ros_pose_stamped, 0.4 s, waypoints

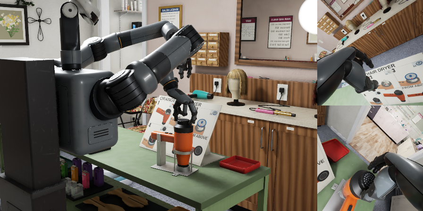R 540 -71 1052, 0 1 -100, 5 -100 -1, 64, tips 17 7 124, 27 87 125, 6 88 125, -13 41 67. L 710 63 1219, 0 0 -100, -98 -21 0, 21, tips 17 -20 124, 26 -72 125, 6 -44 75, -13 -40 67. Base. Camera -611 -954 1373, 73 66 -18, 67 -75 0
right_pose: {position: {x: 0.5402, y: -0.0711, z: 1.0515}, orientation: {x: -1.000, y: -0.024, z: 0.001, w: 0.004}}
right_gripper: {position: 0.0645}
right_thumb: {thumb_x: 0.0165, thumb_y: 0.0065, thumb_z: 0.1238}
right_index: {index_x: 0.0272, index_y: 0.0872, index_z: 0.1249}
right_middle: {middle_x: 0.0056, middle_y: 0.0878, middle_z: 0.1251}
right_ring: {ring_x: -0.0131, ring_y: 0.0405, ring_z: 0.0666}
left_pose: {position: {x: 0.7104, y: 0.0627, z: 1.2191}, orientation: {x: 0.778, y: -0.628, z: 0.001, w: 0.001}}
left_gripper: {position: 0.0213}
left_thumb: {thumb_x: 0.0171, thumb_y: -0.0203, thumb_z: 0.1236}
left_index: {index_x: 0.0258, index_y: -0.0722, index_z: 0.1250}
left_middle: {middle_x: 0.0056, middle_y: -0.0439, middle_z: 0.0753}
left_ring: {ring_x: -0.0131, ring_y: -0.0403, ring_z: 0.0671}
base: {forward: 0.0000, left: 0.0000, turn_left: 0.000}

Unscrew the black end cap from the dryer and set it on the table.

right_pose: {position: {x: 0.5391, y: -0.0702, z: 1.0496}, orientation: {x: -1.000, y: -0.021, z: 0.001, w: 0.004}}
right_gripper: {position: 0.0509}
right_thumb: {thumb_x: 0.0166, thumb_y: 0.0130, thumb_z: 0.1238}
right_index: {index_x: 0.0270, index_y: 0.0798, index_z: 0.1249}
right_middle: {middle_x: 0.0056, middle_y: 0.0782, middle_z: 0.1252}
right_ring: {ring_x: -0.0133, ring_y: 0.0405, ring_z: 0.0667}
left_pose: {position: {x: 0.7107, y: 0.0630, z: 1.2184}, orientation: {x: 0.778, y: -0.628, z: 0.001, w: 0.001}}
left_gripper: {position: 0.0215}
left_thumb: {thumb_x: 0.0171, thumb_y: -0.0201, thumb_z: 0.1235}
left_index: {index_x: 0.0260, index_y: -0.0724, index_z: 0.1251}
left_middle: {middle_x: 0.0056, middle_y: -0.0432, middle_z: 0.0748}
left_ring: {ring_x: -0.0131, ring_y: -0.0402, ring_z: 0.0675}
